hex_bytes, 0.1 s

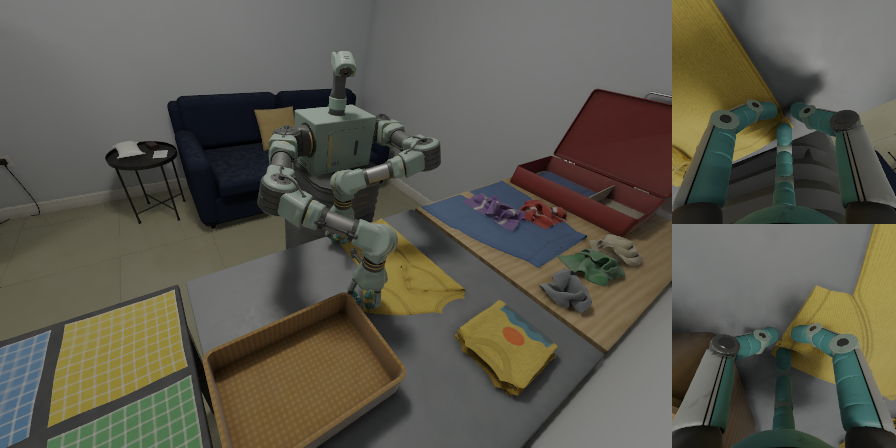R 142 677 519, 0 100 0, 100 0 -1, 18, tips 0 -15 147, 16 8 146, -15 8 146. L 65 677 790, 0 100 0, -86 0 -52, 18, tips 0 17 146, 15 -8 146, -15 -8 146. Base. Camera 1492, 5 61 79, 100 -8 0

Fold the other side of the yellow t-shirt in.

802811801800800800EC18008118007F37F87FE80080080080F7F6802800800800EAB8007F18007F27FB80A800800800800800800
